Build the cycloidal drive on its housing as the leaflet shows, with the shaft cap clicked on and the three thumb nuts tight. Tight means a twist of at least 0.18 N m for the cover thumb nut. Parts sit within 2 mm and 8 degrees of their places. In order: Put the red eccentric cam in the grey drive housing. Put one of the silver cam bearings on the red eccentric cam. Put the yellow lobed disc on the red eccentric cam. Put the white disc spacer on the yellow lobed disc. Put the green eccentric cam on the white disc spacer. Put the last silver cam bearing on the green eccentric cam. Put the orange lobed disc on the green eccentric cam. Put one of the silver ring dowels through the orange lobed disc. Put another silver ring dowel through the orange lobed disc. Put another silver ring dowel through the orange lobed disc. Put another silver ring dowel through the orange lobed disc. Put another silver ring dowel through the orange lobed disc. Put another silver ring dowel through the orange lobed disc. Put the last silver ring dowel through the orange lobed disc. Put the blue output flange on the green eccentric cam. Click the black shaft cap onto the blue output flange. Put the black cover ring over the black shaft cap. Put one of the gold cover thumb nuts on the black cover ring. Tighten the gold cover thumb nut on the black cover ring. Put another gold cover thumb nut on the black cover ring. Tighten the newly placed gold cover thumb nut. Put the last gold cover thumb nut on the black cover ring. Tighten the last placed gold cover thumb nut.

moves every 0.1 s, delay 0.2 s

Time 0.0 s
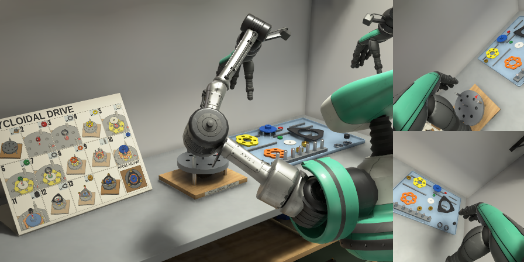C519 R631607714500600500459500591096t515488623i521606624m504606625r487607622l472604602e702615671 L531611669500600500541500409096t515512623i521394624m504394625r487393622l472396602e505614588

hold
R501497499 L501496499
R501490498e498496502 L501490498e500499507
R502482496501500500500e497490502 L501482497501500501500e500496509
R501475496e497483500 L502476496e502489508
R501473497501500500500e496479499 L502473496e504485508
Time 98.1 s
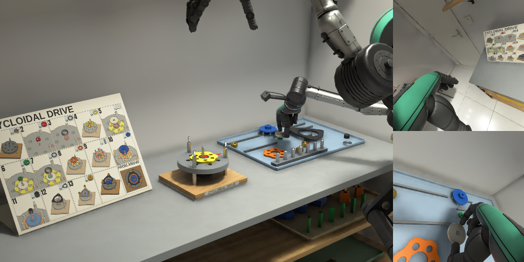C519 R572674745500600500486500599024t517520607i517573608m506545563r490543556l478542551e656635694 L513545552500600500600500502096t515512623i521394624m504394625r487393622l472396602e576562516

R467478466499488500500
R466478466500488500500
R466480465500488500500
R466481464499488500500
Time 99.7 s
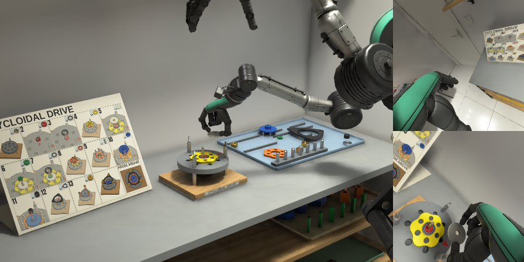C519 R512654684501600500425501566024t517520606i517573608m506545563r490543556l478542551e609632689 L513545552500600500600500502096t515512623i521394624m504394625r487393622l472396602e576562516

R490512489499497501500
R496510495
hold
R500501500
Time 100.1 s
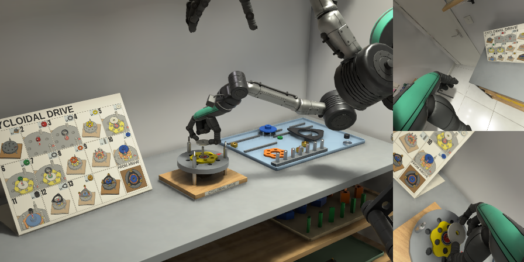C519 R506658678500600500421500561024t517520606i517573608m506545563r490543556l478542551e605632686 L513545552500600500600500502096t515512623i521394624m504394625r487393622l472396602e576562516

hold
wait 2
R501501500t499504499i500494497
R501503500
R501503500
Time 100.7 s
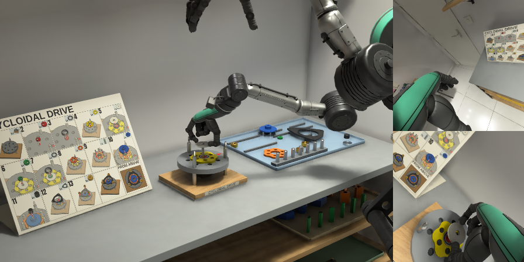C519 R506658678500600499421500561024t517520606i517573608m506545563r490543556l478542551e606632686 L513545552500600500600500502096t515512623i521394624m504394625r487393622l472396602e576562516

R500502501
R500501501
R500501500
hold
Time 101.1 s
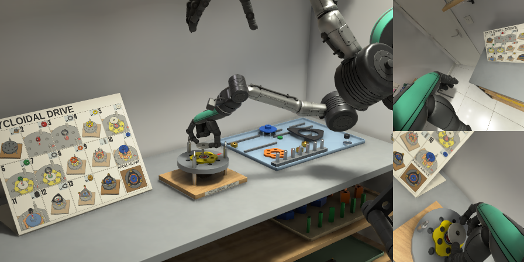C519 R506659678500600499421500561024t516520607i516573608m506545563r490543556l478542551e606633686 L513545552500600500600500502096t515512623i521394624m504394625r487393622l472396602e576562516

R501501500
R501501501
hold
R500501502
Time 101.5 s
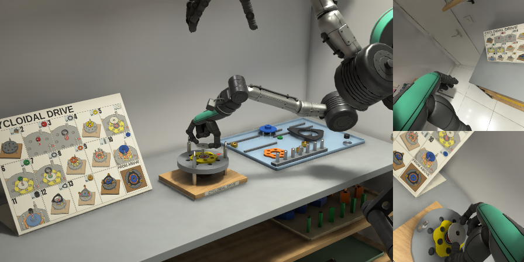C519 R506660678500600499421500561024t516520607i517573608m506545563r490543556l478542551e606633686 L513545552500600500600500502096t515512623i521394624m504394625r487393622l472396602e576562516

hold
hold
R500501501
R500502500
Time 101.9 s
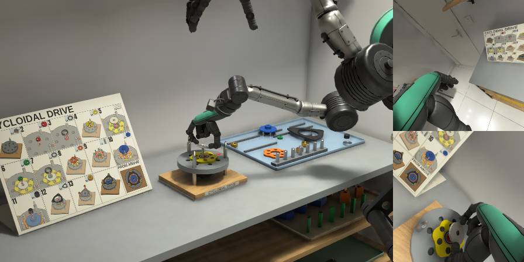C519 R506660679500600499421500561024t516520607i517573607m506545563r490543556l478542551e606633686 L513545552500600500600500502096t515512623i521394624m504394625r487393622l472396602e576562516

hold
R500504500
R500506500
R501506500
